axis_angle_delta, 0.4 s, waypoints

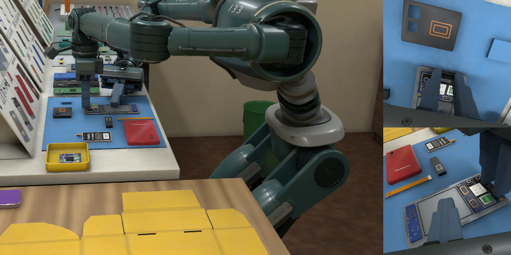R 409 -5 18, 26 86 -43, 96 -29 1, 0. L 484 2 22, 0 -1 -100, -1 -100 1, 17. Base. Camera 507 1454 487, -19 -92 -34, -98 19 5

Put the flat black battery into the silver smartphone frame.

right position: 0.0 -0.2 -0.3; rotation: -0.83 0.55 -0.08 2.5
left position: -0.1 2.1 1.7; rotation: -0.16 0.98 0.07 0.3
base: 0.0 0.0 0.0
